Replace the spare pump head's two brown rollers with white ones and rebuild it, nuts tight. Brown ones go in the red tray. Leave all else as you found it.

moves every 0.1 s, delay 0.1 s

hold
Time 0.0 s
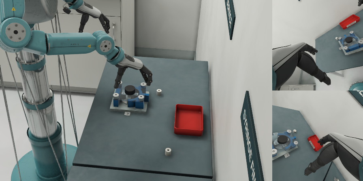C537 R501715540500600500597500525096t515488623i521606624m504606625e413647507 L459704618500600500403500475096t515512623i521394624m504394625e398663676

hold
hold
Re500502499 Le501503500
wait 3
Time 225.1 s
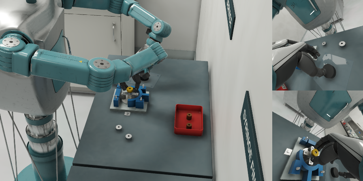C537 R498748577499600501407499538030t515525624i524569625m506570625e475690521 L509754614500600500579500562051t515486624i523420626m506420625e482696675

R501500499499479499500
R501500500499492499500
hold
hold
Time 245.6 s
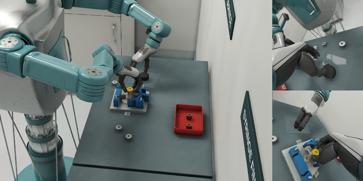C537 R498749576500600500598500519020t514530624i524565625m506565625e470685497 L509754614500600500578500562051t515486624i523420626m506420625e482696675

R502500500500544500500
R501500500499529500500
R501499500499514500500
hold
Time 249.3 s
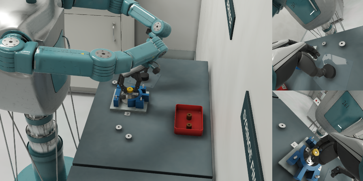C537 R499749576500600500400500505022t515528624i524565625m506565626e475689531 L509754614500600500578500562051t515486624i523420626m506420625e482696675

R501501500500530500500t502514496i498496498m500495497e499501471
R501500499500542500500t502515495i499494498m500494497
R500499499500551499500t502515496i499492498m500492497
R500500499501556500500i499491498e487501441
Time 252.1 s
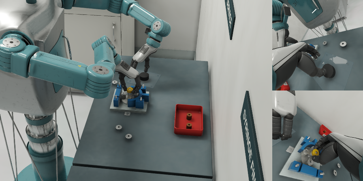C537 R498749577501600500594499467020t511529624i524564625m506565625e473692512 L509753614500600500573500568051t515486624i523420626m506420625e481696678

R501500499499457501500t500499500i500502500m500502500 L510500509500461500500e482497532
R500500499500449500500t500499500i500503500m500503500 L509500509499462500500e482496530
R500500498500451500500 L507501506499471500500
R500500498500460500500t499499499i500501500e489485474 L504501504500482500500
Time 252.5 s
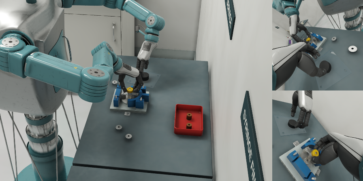C537 R498749577501600500598500522026t512526624i524566625m507567625e470687499 L513753618500600500529500596051t515486624i523420626m506420625e474695690

R501500499500477500500 L502501502500491500500
Rt501499500
Rt502499500i500501500
Rt503499501i500502501
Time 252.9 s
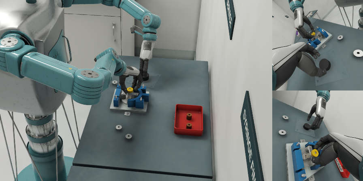C537 R499749577501600500583499556028t511525624i524567625m507569625e467683492 L514754619500600500511500599051t515486624i523420626m506420625e472695693

Rm500501500
Rt502505500i499496500m500495500
R499500500t501511500i499494500m500490500
R499501500500501501500t501508500m500493500
R500500500500503501500t501501500i500499500m500499500
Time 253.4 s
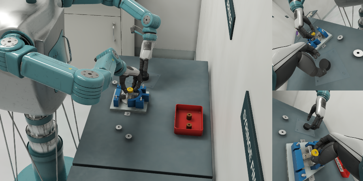C537 R498749576501600500583499556023t514527624i524565625m507565625e467683492 L514754619500600500512500599051t515486624i523420626m506420625e472695693

R500501500500511500500t502507498i500497499m499497498
R499501500500523500500t502513496i499494498m499494497
R500501501500536500500t503518494i499492497m499492496e510512524
R500500501500547500500t503516495
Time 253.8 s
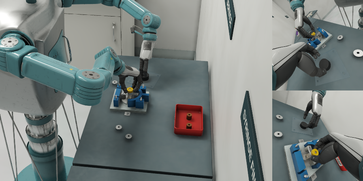C537 R498749576500600500591500540021t514529624i524565625m506564625e468685494 L514754619500600500512500599051t515486624i523420626m506420625e472695693

R501500500499549500500t505514496i499494498m500493497
R501500500499543500500t507515496i498494498m500492497e510513538
R500500499499530500500t509515496
R500500499500515499500
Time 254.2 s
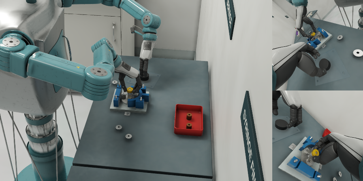C537 R498749577500600500597500477019t509530624i525563625m506565625e473691510 L514754619500600500512500599051t515486624i523420626m506420625e472695693

Rt510515495i498493498
hold
Rt511515496
Rt509511498i499494499m500495498 L500501501
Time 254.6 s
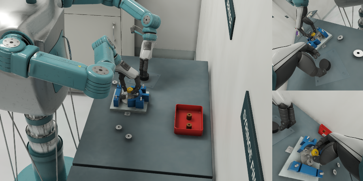C537 R498749576501600500593499464018t509530623i524564625m506563625e473693513 L514754619500600500512500599051t515486624i523420626m506420625e472695693

Rt503504500i500498500m500498500 L500508501
Rt500499500i500501500m500501500 L500515501
Rm500501500 L500517501
R500498501t501498500i500502500m500502500 L500515500
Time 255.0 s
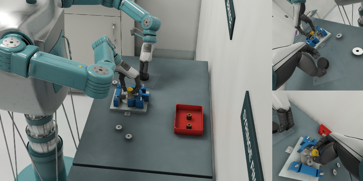C537 R498749576501600500593499464021t508528624i524565625m506564625e473693513 L514758619500600500512500599051t515486624i523420626m506420625e471696693

R500491500t501498500i500503500m500502500 L500510500
R500484496500498501500t502495500i500506500m500506500
R500484484499492501500t504495500m500506500
R499488469500485500500t504496501
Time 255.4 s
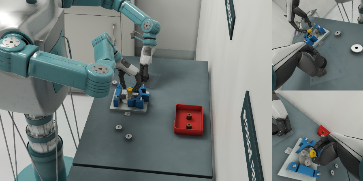C537 R498745575500600500594500467030t510525624i524569625m506569625e473691512 L514761620500600500512500599051t515486624i523420626m506420625e471698692

R499494452500478500500t504498501e476483434
R498499441500472500500e460482421
R498499436500469500500e445484420
R498500435500468500500t501500500i500501500e434486427
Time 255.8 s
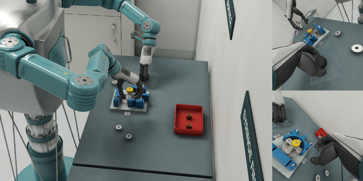C537 R498742554500600500600500501035t514521624i524571625m506572625e464684486 L514761619500600500512500599051t515486624i523420626m506420625e471698692

R498501434500468501500e430486441
R498504437500470500500e436487458
R499514450500476499500e454496475
R500526465500482499500e474504488 L500500500
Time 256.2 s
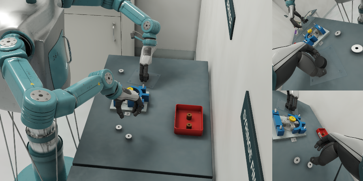C537 R498744528500600500590500544035t515522624i524572625m506572625e437678461 L514761619500600500512500599051t515486624i523420626m506420625e471698692

R501529481500490500500
R501523493
R500513499
hold
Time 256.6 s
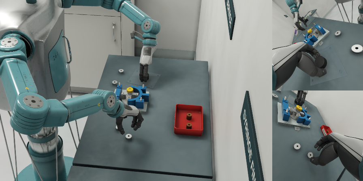C537 R498754521500600500584500555035t515522624i524572625m506572625e430681458 L514761619500600500512500599051t515486624i523420626m506420625e471698692

R500501501
hold
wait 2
Lt500497500i500503500m500502500
Lt500492500i500508500m500508500
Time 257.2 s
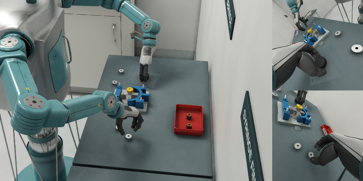C537 R498755521500600500584500554035t515522624i524572625m506572625e431681458 L514761619500600500512500599051t515486624i523420626m506420625e471698692

Lt500488500i500512500m500512500
Lt500489500i500512500m500512500
Lt500501500i500501500m500502500
Lt500493499i500503499
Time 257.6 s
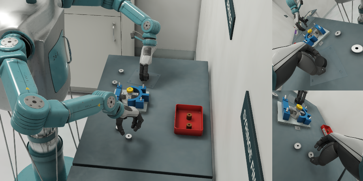C537 R498755521500600500584500554035t515522624i524572625m506572625e431681458 L514761619500600500512500599038t515481625i524428626m506429626e471698692

Lt501485497i499505498m500503498
Lt502481496i499508498m500506498
Lm500506498
Lt502481496i499511498m500509497
hold
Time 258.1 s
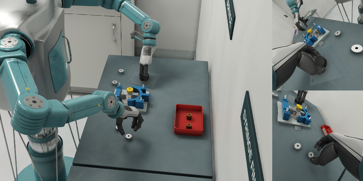C537 R498755521500600500584500554035t515522624i524572625m506572625e431681458 L514761619500600500512500599036t515479624i524427626m506428625e471698692

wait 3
L500498500
L500490500
L500479498
L497463492500499500500
L493453483500497500500
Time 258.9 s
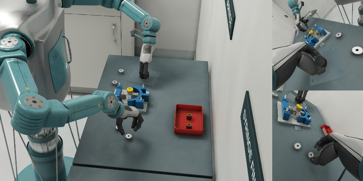C537 R498755521500600500584500554035t515522624i524572625m506572625e431681458 L514757619500600500512500599036t515480625i524428626m507428625e471696693

L487459466500494500500e510481493
L480473450500492500500e516487482
L477487440500490500500e519493474
L476495438500489500500
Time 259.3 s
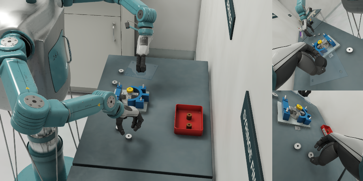C537 R498755521500600500584500554035t515522624i524572625m506572625e431681458 L509741606500600500504500600036t515480625i524428626m507428625e475690690

R500499500 L477498442499490500500
L480501451499492501500
L487505467499494501500
L493509483
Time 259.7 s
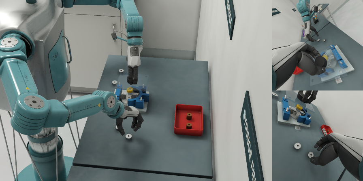C537 R498755521500600500584500554035t515522624i524572625m506572625e431681458 L500740581500600500490500600036t515480625i524428626m507428625e484690675

L497507494
hold
hold
hold
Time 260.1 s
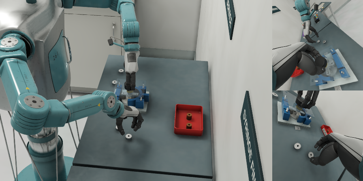C537 R498755521500600500584500554035t515522624i524572625m506572625e431681458 L498742577500600500487500599036t515480625i524428626m507428625e485691672

L501500500500499500500
L501501500
L500504500500499500500
L500506500
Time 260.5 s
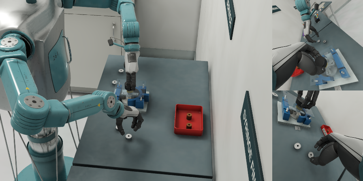C537 R498755521500600500584500554035t515522624i524572625m506572625e431681458 L499743577500600500486500599036t515480625i524428626m507428625e484692672

L500509500
L500512500t503481496i498511498
L500511500
L500508500
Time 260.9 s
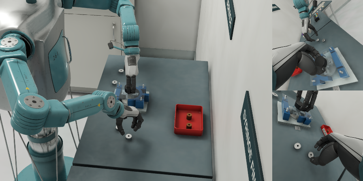C537 R498755521500600500584500554035t515522624i524572625m506572625e431681458 L498747577500600500486500599036t516480625i524428626m507429625e484694671

hold
hold
L500500500
L500498500
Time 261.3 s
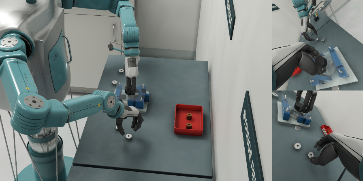C537 R498755521500600500584500554035t515522624i524572625m506572625e431681458 L499748577500600500486500599036t516480625i524428626m507429625e484695671

L499498500500501500500
L499499500
L500502500e501497499
L500503500
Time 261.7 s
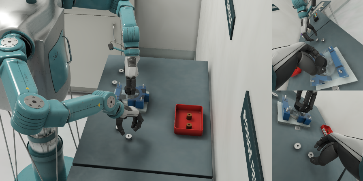C537 R498755521500600500584500554035t515522624i524572625m506572625e431681458 L498748577500600500487500599036t516480625i524428626m507429625e484694671

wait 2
L500500500
L500499500500501500500
hold
L501500499500501500500
